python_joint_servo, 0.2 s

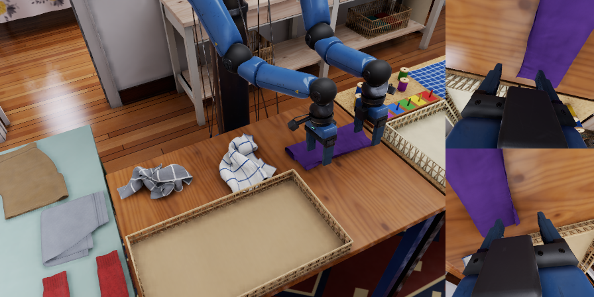R joints -23 29 69 -3 -92 -68, 583 -14 66, 12 -1 -99, 99 0 12, 73. L joints -5 22 80 0 -96 -85, 583 173 66, 12 0 -99, -99 0 -12, 73. Torso joints 705. Base. Camera 1200 -554 872, -67 24 -70, 40 91 -7
right.servo_j([-0.394, 0.510, 1.200, -0.047, -1.609, -1.183])
right.gripper.move(0.073)
left.servo_j([-0.086, 0.391, 1.391, -0.008, -1.674, -1.491])
left.gripper.move(0.073)
torso.move(0.705)
base.move(0.000, 0.000, 0.000)

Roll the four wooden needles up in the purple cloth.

right.servo_j([-0.430, 0.472, 1.314, -0.019, -1.759, -1.146])
right.gripper.move(0.085)
left.servo_j([-0.114, 0.346, 1.510, -0.001, -1.827, -1.461])
left.gripper.move(0.085)
